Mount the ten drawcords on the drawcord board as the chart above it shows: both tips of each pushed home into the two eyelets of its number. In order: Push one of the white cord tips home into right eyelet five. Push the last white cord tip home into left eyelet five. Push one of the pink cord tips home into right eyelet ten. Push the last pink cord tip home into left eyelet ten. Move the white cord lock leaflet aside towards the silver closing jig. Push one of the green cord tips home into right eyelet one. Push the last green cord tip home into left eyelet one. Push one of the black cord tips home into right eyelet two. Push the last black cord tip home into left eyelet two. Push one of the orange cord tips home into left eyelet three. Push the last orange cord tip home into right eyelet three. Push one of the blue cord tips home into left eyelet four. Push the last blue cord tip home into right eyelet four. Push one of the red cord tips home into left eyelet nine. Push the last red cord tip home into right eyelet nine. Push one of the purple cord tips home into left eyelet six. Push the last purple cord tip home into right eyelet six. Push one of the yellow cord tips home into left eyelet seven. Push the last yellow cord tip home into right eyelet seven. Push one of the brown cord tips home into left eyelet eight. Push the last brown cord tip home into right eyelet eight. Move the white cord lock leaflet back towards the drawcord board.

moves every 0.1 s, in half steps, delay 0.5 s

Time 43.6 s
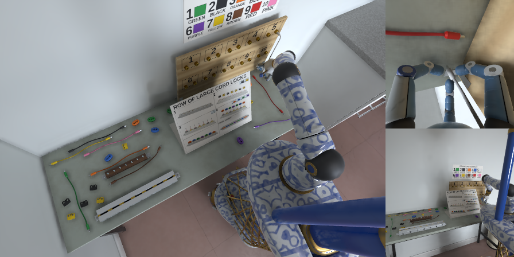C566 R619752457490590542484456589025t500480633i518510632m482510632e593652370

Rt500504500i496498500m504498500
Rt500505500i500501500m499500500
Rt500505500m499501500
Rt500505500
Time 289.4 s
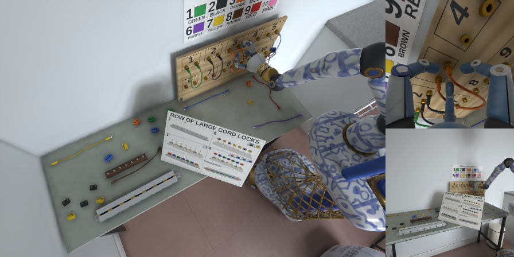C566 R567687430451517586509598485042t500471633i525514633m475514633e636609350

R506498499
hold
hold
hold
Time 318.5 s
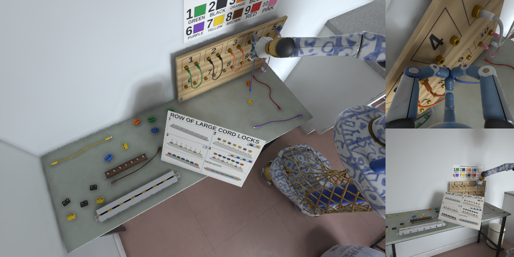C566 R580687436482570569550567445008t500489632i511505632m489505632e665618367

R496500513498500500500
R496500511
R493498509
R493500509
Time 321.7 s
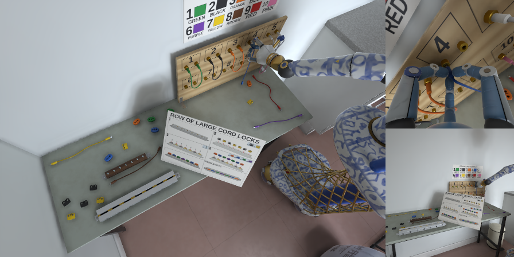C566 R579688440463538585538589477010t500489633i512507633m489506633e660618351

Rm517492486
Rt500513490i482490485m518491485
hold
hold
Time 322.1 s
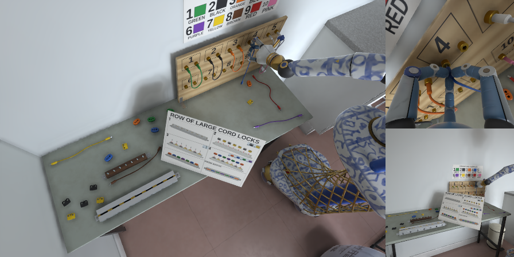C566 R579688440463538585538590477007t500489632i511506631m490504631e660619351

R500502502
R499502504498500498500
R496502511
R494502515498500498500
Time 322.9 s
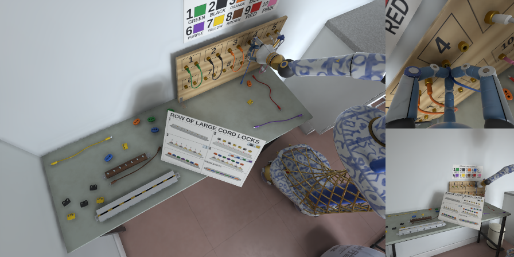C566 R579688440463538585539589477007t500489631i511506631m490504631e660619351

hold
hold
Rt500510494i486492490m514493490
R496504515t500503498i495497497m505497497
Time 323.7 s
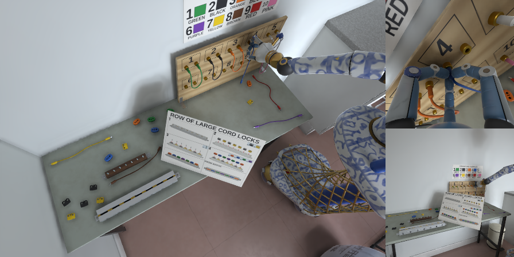C566 R578687442463539584539589476007t500490630i511506631m490505631e659620353

R506502489t500493501i505503500m495504500
R508500483t500492502i506503501m494505501
R511500476i504502501
R514502472t500497501
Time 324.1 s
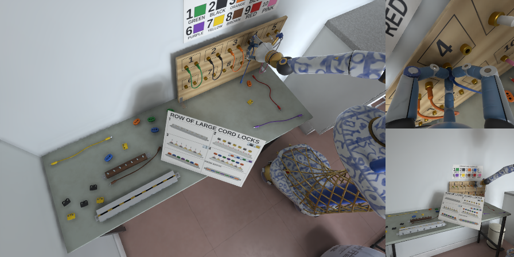C566 R578688442463539584539589476010t500488630i512507631m488505631e659619353

R516514471497504507500
R512534474490508516500
R507562481482514531500
R504586487476520546500
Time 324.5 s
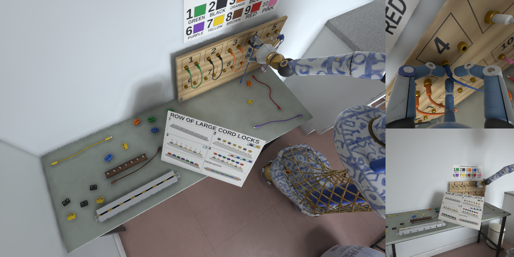C566 R580688439463539584539589476023t500480632i517510632m483509632e660618351

R503604492468528559500
R505608493461532566500
R506594497456536569500
R506572497450538570500
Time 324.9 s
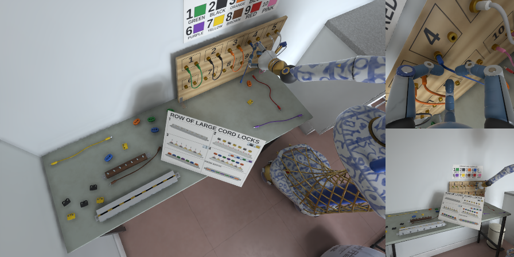C566 R582695434463540584527591468025t500479632i517510632m482510632e659619348

R506550499443542569500
R506532501439544568500
R505524503437548564500
R505522505436552560500
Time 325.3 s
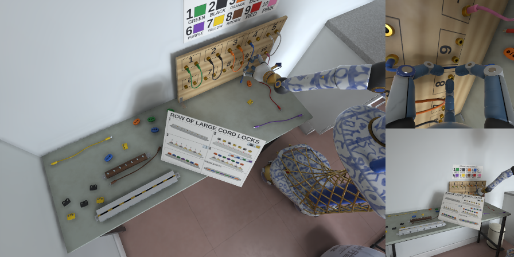C566 R583717432463545581476580445025t500479632i517510632m482510632e654629352

R505522505436556558500
R507522503435558554500
R507522503437562550500
R507522503436564546500
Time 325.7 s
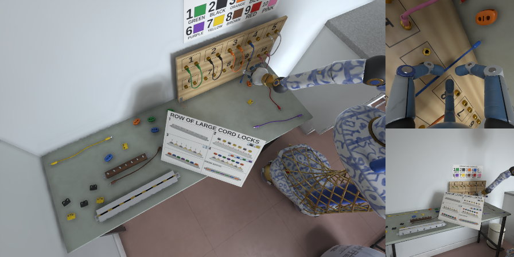C566 R584726432463560571427529438025t500479632i517510632m482510632e657628361

R507522503437568542500
R507522505439568537500
R507522503444564530500
R507518503451556525500
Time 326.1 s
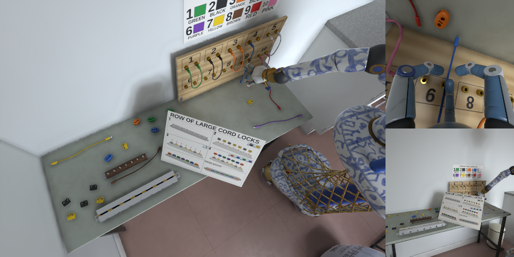C566 R585731432464575555407473476025t500479632i517510632m482510632e661628372

R506514501466542515500
R502508500479526509500
R502506500488512504500
hold
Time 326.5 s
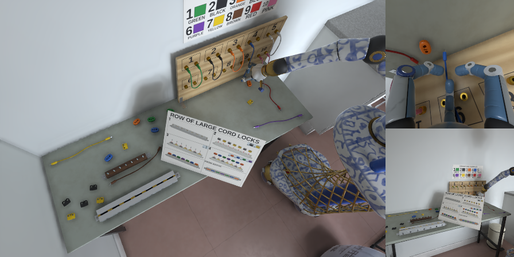C566 R586736432465586538422452539025t500479632i517510632m482510632e668631385

hold
hold
hold
hold
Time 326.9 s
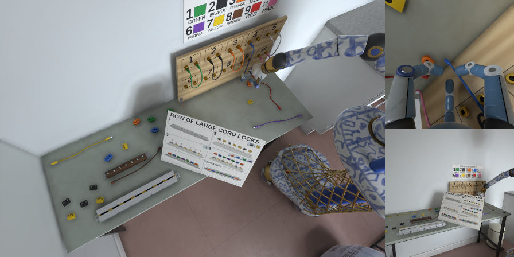C566 R586738432466589529437455563025t500479632i517510632m482510632e670634390

hold
hold
hold
hold
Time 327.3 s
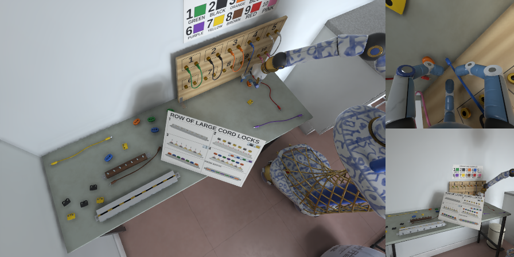C566 R587738432466590529437456564025t500479632i517510632m482510632e670634390

hold
hold
hold
hold
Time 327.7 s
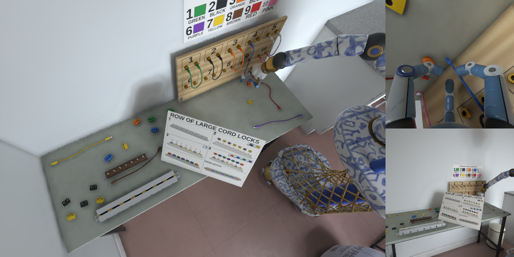C566 R587738432466589529437456563025t500479632i517510632m482510632e670634390

hold
hold
hold
hold
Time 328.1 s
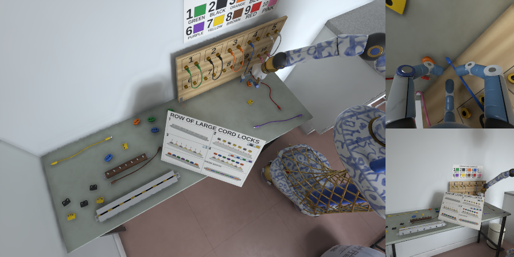C566 R587738432466589529437456563025t500479632i517510632m482510632e670634390

hold
hold
R494512503504500497500
R489526508505500495500
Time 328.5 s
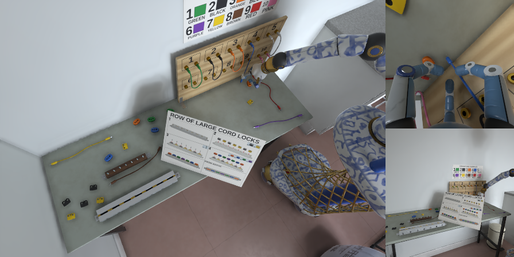C566 R587738432466589529437456563025t500479632i517510632m482510632e670634390

R484544513507500493500
R482552515507500493500
R484546514507500495500
R488534512
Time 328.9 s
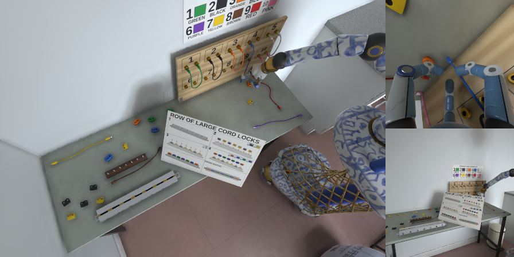C566 R586739432467589530436455563025t500479632i517510632m482510632e669635390

R493522509
R497514505
R498506502
hold
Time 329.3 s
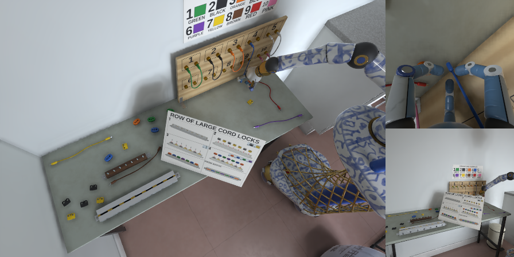C566 R583749435471590534434456561025t500479632i517510632m482510632e664646389

hold
Rt500503500i498499500m502499500
Rt500506500i496498500m504498500
hold
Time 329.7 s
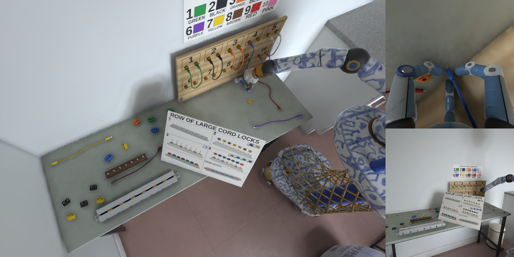C566 R582752436471589534434455561025t500479632i517510632m482510632e663651389

Rt500504500i496498500m504498500
Rt500504500i496498500m504498500
Rm504498500
Rt500504500i496498500m504498500
Rt500504500i496498500m504497500
Rt500504500i501500500m499500500
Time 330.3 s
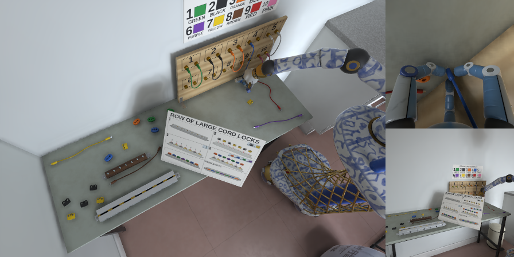C566 R582752436471589534434455561017t500485632i514508632m485509632e663651389

Rt500502498i496498497m505497497
Rt500507494i489494491m512494490
Rt500511490i482490485m518490484
Rt500512490i482490485m518490484
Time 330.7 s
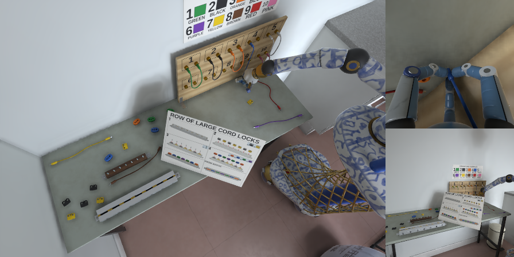C566 R582752436471589534434455561009t500488633i511506633m488507633e663651389

hold
Rm517491486
hold
hold
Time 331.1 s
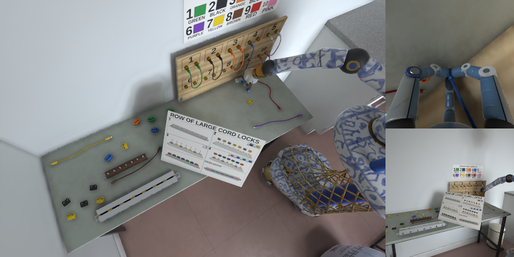C566 R582752436471589534434455561006t500490632i510506632m490505632e663651389

R506498497
R509496495
R511494492
R511494494
R510496497
hold
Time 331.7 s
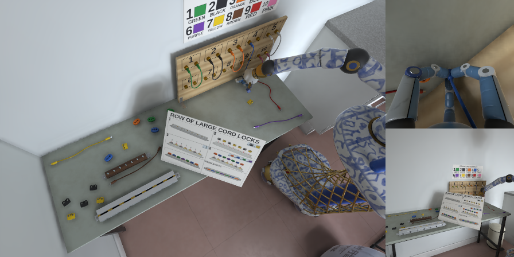C566 R582752436471589534434455561006t500490632i510506631m490505631e663650389

hold
hold
R506496501503492495500
R514490500509480491500e511484506
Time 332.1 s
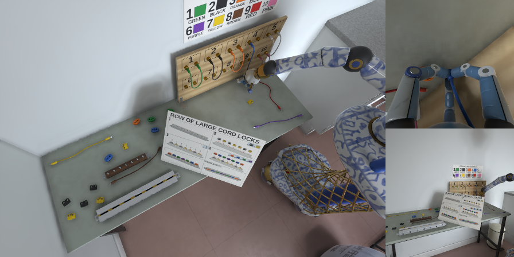C566 R584751435471589534434455561006t500490632i510506631m490505631e663647388

R527480502515460482500
R539470504523444474500
R551462505529430465500
R557458504532422459500t500512490m518492487
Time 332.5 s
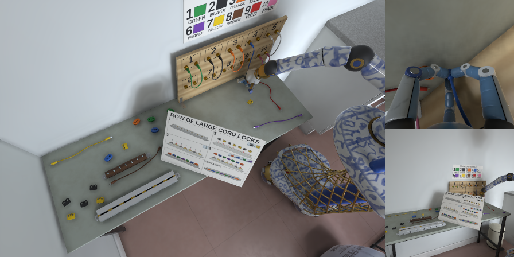C566 R585751435471589535432455559006t500490632i510506631m490505631e664646388

R555452504534418457500
R551446505536418458500
R539430502540420458500
R522412501547422459500
